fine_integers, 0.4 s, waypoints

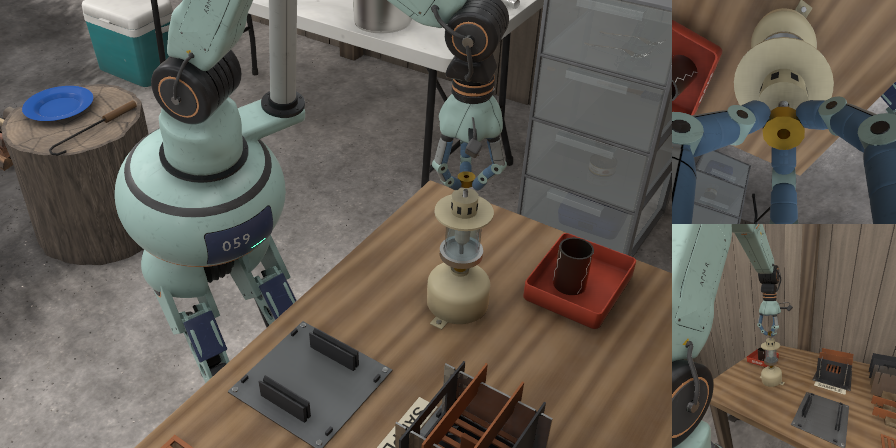R 406 227 272, -1 1 -100, -95 -33 0, 21, tips 0 -19 146, 16 9 145, -16 9 145. Base. Camera 1109 -491 989, -65 43 -63, 58 81 -4
40621,22702,27241,-25562,18212,130,2111,0,-1917,14554,1589,863,14547,-1598,912,14550,0,0,0

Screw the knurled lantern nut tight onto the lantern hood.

40629,22731,26812,-25562,18212,124,632,0,-632,13959,-114,-90,13569,78,3,13657,-4,4,1
